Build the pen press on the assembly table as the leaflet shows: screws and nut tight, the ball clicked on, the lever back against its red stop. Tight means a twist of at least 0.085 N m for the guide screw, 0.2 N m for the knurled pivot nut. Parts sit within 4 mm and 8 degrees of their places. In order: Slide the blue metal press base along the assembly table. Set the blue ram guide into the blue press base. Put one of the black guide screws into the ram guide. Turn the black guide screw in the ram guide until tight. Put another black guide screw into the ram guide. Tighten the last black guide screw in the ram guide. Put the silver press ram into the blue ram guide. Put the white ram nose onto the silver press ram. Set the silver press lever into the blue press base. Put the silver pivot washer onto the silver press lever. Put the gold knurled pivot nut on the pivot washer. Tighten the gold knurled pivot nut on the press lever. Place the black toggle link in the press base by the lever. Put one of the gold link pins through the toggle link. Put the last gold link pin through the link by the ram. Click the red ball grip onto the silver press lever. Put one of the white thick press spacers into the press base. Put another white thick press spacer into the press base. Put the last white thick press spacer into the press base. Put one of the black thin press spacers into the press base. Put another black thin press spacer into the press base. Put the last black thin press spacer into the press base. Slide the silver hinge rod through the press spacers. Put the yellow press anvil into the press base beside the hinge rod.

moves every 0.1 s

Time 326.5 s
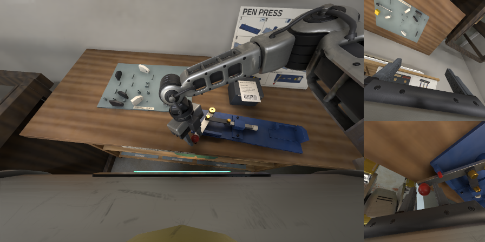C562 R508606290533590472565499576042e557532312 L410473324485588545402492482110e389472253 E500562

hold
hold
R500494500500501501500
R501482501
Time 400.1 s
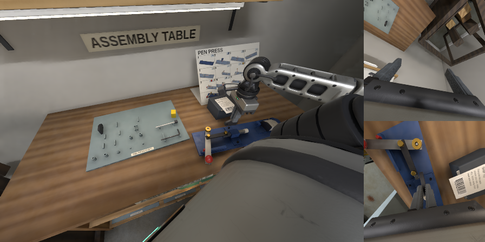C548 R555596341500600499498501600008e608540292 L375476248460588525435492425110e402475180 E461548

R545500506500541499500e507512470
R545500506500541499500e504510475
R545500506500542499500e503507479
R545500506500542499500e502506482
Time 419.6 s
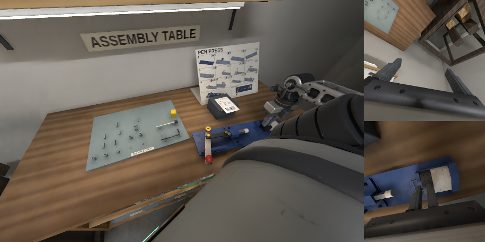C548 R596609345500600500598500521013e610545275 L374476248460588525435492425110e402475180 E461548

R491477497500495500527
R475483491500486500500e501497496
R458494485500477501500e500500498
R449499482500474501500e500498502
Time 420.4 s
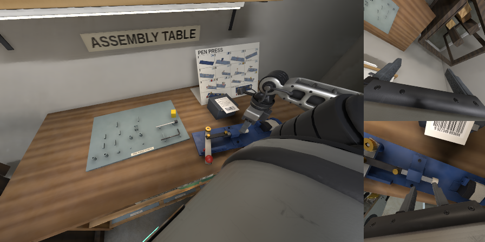C548 R562603334499600501567500575040e610542280 L374476248460588525435492425110e402475180 E461548

R446500495499473501500e490492546
R446500504499475501500
R448500512500477500500
R448500518500478500500
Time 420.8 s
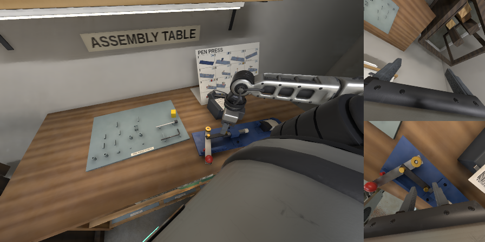C548 R539603335500600500533500594040e603536304 L374476248460588525435492425110e402475180 E461548

R448500521500479501500
R449500522500480501500
R449499522500480501500
R449499523500480501500
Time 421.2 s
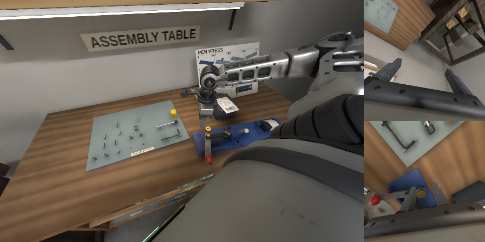C548 R516603344500600499502501600040e583526328 L374476248460588525435492425110e402475180 E461548

R450500523500480501500
R451500522501480501500
R454501520501481501500
R467507514500487501500
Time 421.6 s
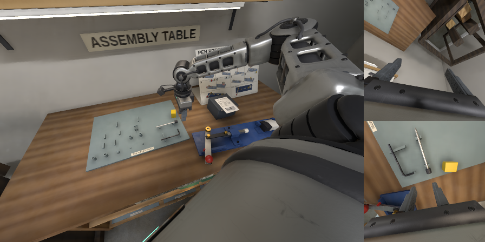C548 R495603354499600499472501596040e561523339 L374476248460588525435492425110e402475180 E461548

R482513508500493501500
R494510504
R499504501
R500500500
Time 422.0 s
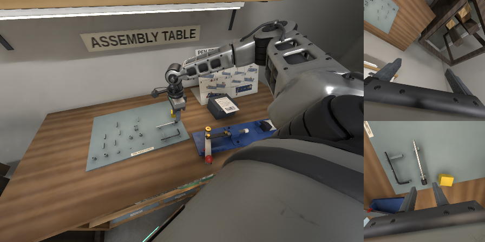C548 R490607356499600499466501594040e555524341 L374476248460588525435492425110e402475180 E461548

hold
R501501500
R501510500501500499500
R501518500
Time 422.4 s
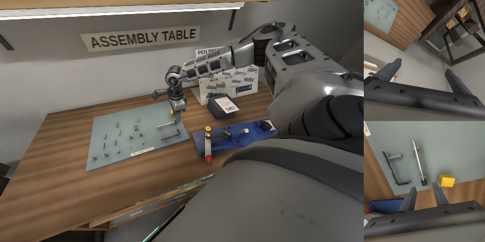C548 R490610356500600500466500594040e555525341 L374476248460588525435492425110e402475180 E461548

R500520501
R500517501
R500511500
R500506500
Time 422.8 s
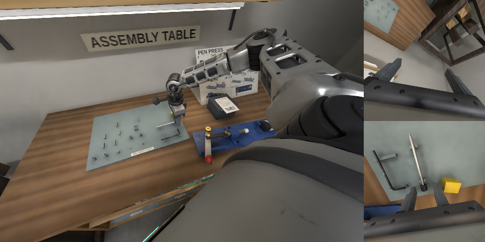C548 R490616356500600500466500594040e553528342 L374476248460588525435492425110e402475180 E461548

hold
hold
R500500500500500500460
hold
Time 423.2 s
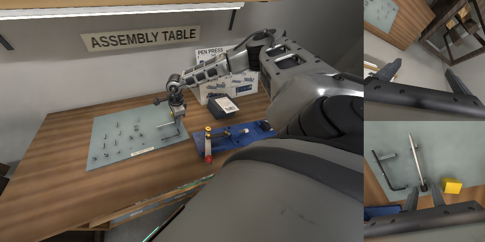C548 R490616356500600500466500594017e553528342 L374476248460588525435492425110e402475180 E461548

hold
hold
R500498500
R500489500
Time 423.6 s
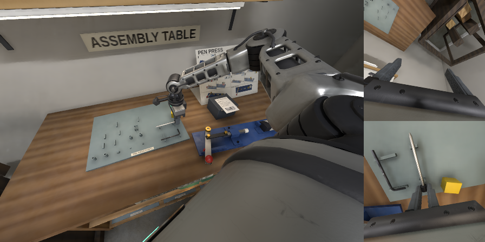C548 R490616356500600500466500594014e553528342 L374476248460588525435492425110e402475180 E461548

R501478500
R507470497
R516467493
R530479486e533492489
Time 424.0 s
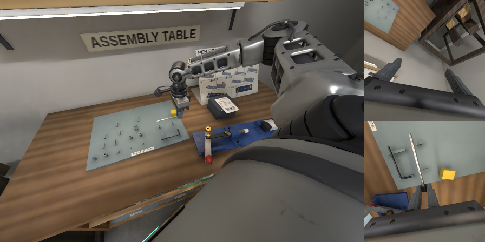C548 R495603354499600500466499594014e560524340 L374476248460588525435492425110e402475180 E461548

R542493481500501499500e544498483
R548500478500502499500e550505477
R549500478e550510472
R549500478499501500500
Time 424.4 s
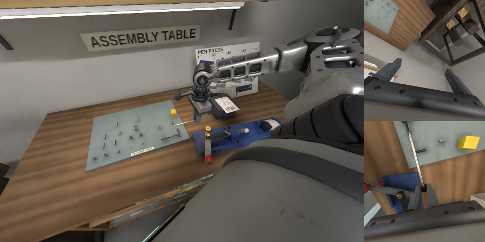C548 R516602344500600500468499595014e580525330 L374476248460588525435492425110e402475180 E461548

R549500478
R548501478500501499500
R548500478500502499500
R549500479
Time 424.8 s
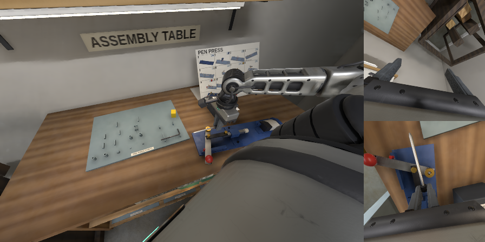C548 R537602335499600500470499595014e601533309 L374476248460588525435492425110e402475180 E461548

R549500482e529518438
R551501488499501499500e521515440
R552501495499502500500e514508445
R552501505500502500500e508502457
